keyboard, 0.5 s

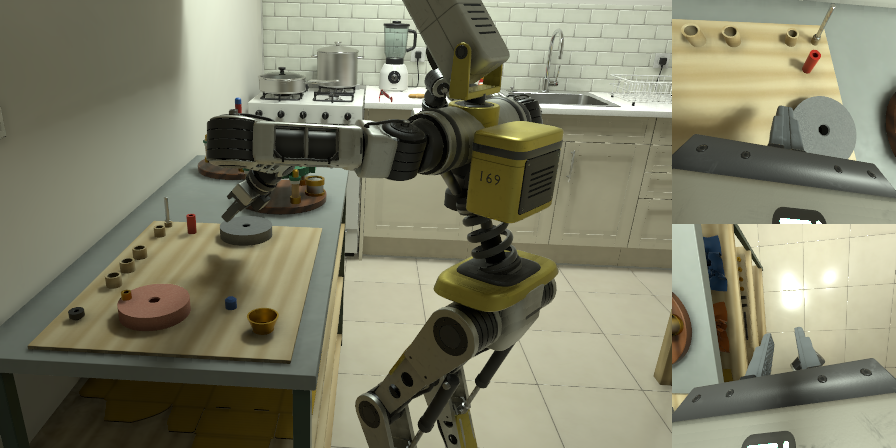R 268 394 1589, -3 94 34, 99 -1 10, 30. L -247 484 1260, -63 74 24, 36 0 93, 0. Base. Camera 575, 1 37 93, 100 -2 0

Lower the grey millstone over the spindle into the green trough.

R> a112 f18 s41 i5 q15 j2
